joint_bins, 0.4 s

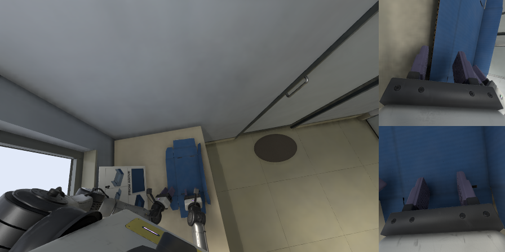R joints -31 -3 -23 75 15 -6 150, 158 -11 32, 55 40 -73, 52 -85 -8, 51. L joints -10 23 -83 73 -73 -63 -6, 113 114 38, 79 -8 -60, 41 -66 63, 46. Torso joints 634. Base. Head 23 69. Camera 211 22 997, 33 14 -93, 39 -92 0

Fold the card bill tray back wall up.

129 128 128 125 129 129 128 112 129 126 129 127 129 129 127 125 128 128 128 128 128 128
